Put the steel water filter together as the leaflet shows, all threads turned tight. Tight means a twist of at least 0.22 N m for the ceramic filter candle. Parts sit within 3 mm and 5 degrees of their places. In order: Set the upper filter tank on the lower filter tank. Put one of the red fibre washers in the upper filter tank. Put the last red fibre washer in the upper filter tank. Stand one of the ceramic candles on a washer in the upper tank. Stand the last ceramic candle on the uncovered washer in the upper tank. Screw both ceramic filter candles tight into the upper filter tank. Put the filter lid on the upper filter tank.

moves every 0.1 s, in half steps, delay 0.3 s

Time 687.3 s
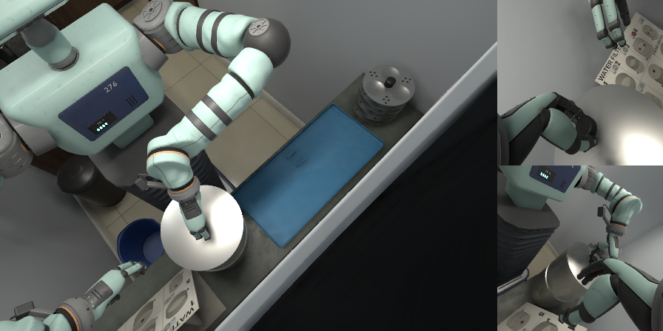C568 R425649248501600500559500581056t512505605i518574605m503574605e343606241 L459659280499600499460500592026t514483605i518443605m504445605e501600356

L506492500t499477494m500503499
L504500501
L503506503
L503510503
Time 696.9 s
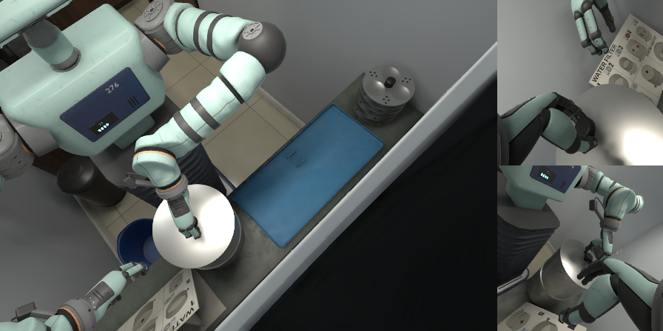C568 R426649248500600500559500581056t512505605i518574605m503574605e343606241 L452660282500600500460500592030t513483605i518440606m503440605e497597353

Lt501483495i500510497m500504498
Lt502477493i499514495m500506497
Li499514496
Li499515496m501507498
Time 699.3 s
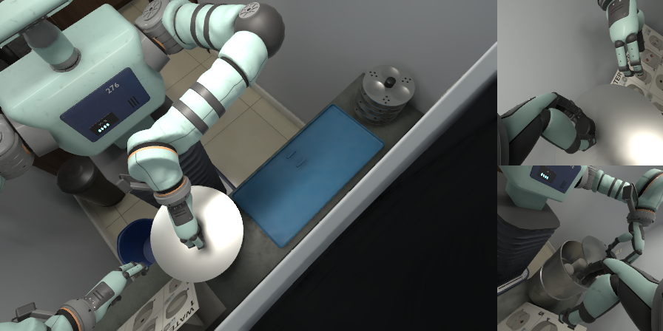C568 R426650248500600500559500581056t512505605i518574605m503574605e343606241 L460642275500600500460500592026t513481604i518441606m504442605e496591356

L488514516
L478526526
L472534532
L474536530
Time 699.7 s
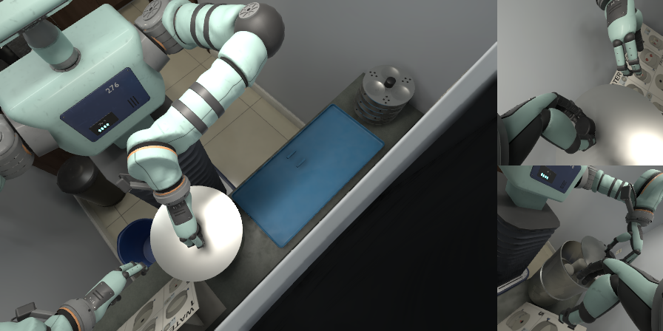C568 R426649248500600500559500581056t512505605i518574605m503574605e343606241 L459643275500600500460500591026t513481604i518441606m504442605e496591355

L479534524497500500500
L489528514
L497522509
L501514504
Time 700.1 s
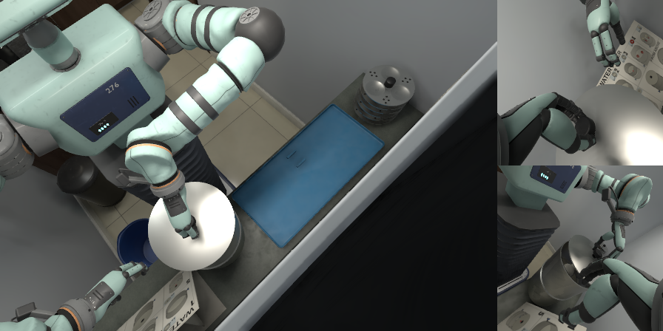C568 R426649248500600500559500581056t512505605i518574605m503574605e343606241 L453651281500600499460501592026t513481604i518441606m504442605e496592355

L500508503
hold
hold
hold
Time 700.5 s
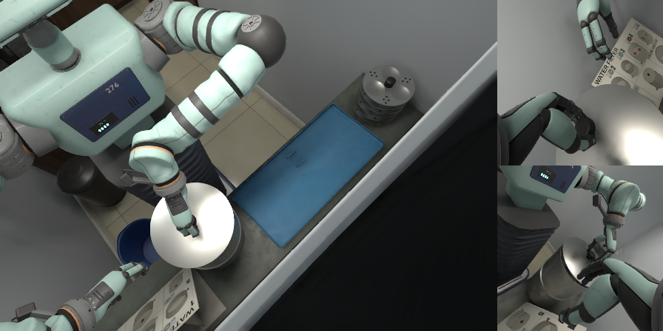C568 R426650248500600500559500581056t512505605i518574605m503574605e343606241 L453656282500600498460501591026t513481604i518441606m504442605e497595354

L500498503
L500500503
L501502504
L501504504
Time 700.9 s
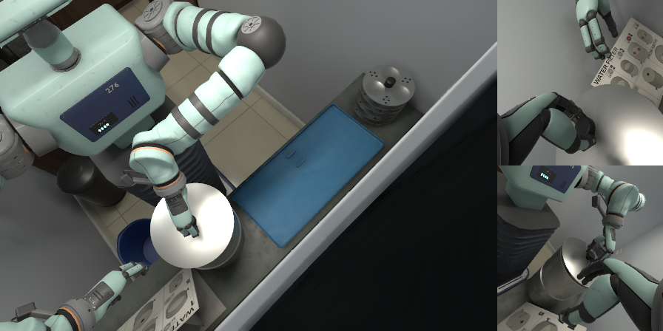C568 R426649248501600500559500581056t512505605i518574605m503574605e343606241 L452657282500600498460501592026t513481604i518441606m504442605e497595353

L500506503
L499504504
L499502504
L500500503
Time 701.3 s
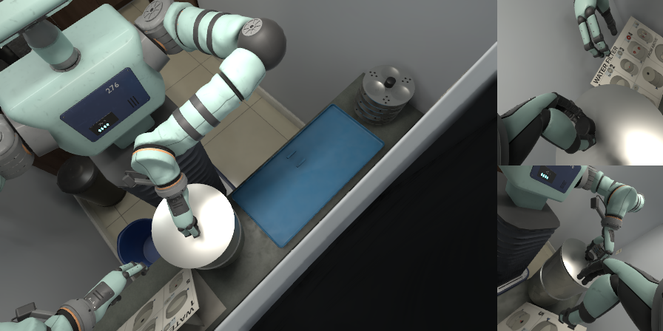C568 R426649248500600500559500581056t512505605i518574605m503574605e343606241 L453658282500600498460501592026t513481604i518441606m504442605e497596353

L500498503
hold
hold
L501498504t501489498i500508498m500504499
